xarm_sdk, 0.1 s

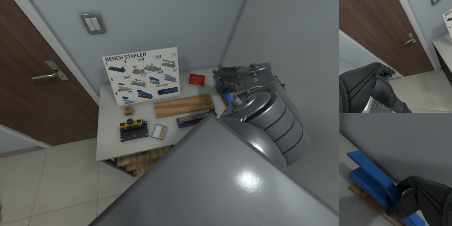R 279 -723 37, 0 0 -100, -50 -86 -1, 29, tips 13 17 105, 20 59 105, 5 59 106, -8 34 55, -18 33 50. L 462 338 448, 0 0 -100, -100 0 0, 81, tips 13 10 103, 18 -89 104, 3 -90 105, -11 -90 102, -24 -88 86. Base. Camera 102 -48 721, 38 -36 -85, -68 -73 0
right.set_servo_cartesian([278.6, -722.8, 36.6, -179.7, -0.1, -30.1])
right.set_gripper_position(307)
right.move_thumb(12.7, 17.2, 105.2)
right.move_index(19.7, 59.1, 105.5)
right.move_middle(5.5, 58.8, 105.8)
right.move_ring(-8.3, 33.9, 55.4)
right.move_little(-18.1, 32.6, 49.8)
left.set_servo_cartesian([461.6, 338.1, 447.7, 179.9, 0.1, -90.0])
left.set_gripper_position(850)
left.move_thumb(12.7, 10.3, 103.3)
left.move_index(17.7, -89.0, 104.3)
left.move_middle(3.3, -89.5, 105.2)
left.move_ring(-10.5, -90.1, 102.1)
left.move_little(-23.7, -87.9, 85.7)
base.move(0.0, 0.0, 0.0)

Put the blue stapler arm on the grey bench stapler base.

right.set_servo_cartesian([278.7, -722.9, 36.3, -179.7, -0.1, -30.1])
right.set_gripper_position(122)
right.move_thumb(13.7, 36.2, 100.1)
right.move_index(18.7, 48.1, 103.5)
right.move_middle(4.5, 46.8, 101.8)
right.move_ring(-8.3, 33.9, 53.4)
right.move_little(-18.1, 33.6, 47.8)
left.set_servo_cartesian([461.9, 338.4, 447.4, 179.9, 0.0, -90.0])
base.move(0.1, 0.1, 0.0)
